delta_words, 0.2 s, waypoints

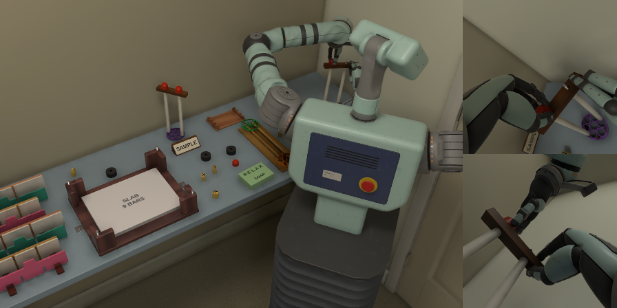R 450 1022 1672, -8 0 100, 0 -100 0, 2, tips 13 28 104, 13 47 106, 5 38 53. L 381 1001 1666, 0 100 0, -5 0 -100, 10, tips 15 -29 103, 20 -49 103, 2 -54 105. Base. Camera 1221, 0 66 75, 100 0 0

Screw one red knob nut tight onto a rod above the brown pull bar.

R down 1 tipaway 0 close 2t503530485i508465477m500500500 L left 1 away 1 cw 18 close 10t502469483i497514494m503520490 B500500500
